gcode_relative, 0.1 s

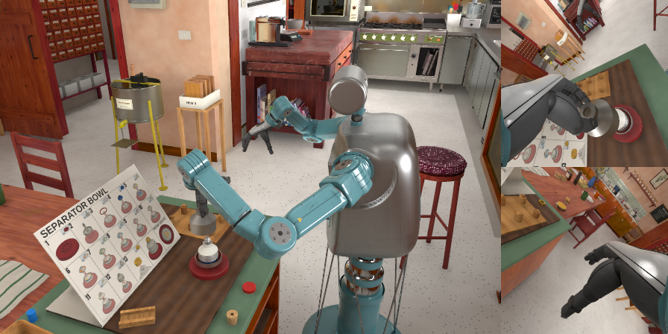R 487 -220 1011, 0 0 -100, 100 0 0, 96, tips 15 -12 123, 21 106 124, 4 106 125. L 502 342 1051, 0 1 -100, -41 91 1, 32, tips 14 -22 124, 22 -69 126, 4 -69 125. Base. Camera 54 1303 1697, 26 -86 -44, -96 -29 -1

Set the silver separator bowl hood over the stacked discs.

T2 G91 G1 X0.5 Y-4.6 Z-19.2 A0.2 B0.0 C-1.3 S16.7
